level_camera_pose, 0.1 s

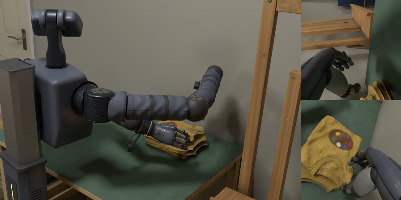R 227 712 1560, 16 98 -14, -71 21 67, 48, tips 15 15 124, 21 78 125, 4 78 125, -13 78 122, -28 80 109. L 143 759 1378, 69 55 46, -64 17 75, 47, tips 15 -16 124, 21 -78 125, 4 -78 126, -12 -78 121, -28 -80 109. Base. Camera 858, 1 38 93, 100 -3 0
R557678640516598486429521567048t500500500i500500500m500500500r500500500l500500500 L536690595569555546436517575047t500500500i500500500m500500500r500500500l500500500 B500500500

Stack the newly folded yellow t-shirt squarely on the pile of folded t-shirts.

R557678640516598486429522567047t500499500m500501500 L535689596569556546434524571047m500500499
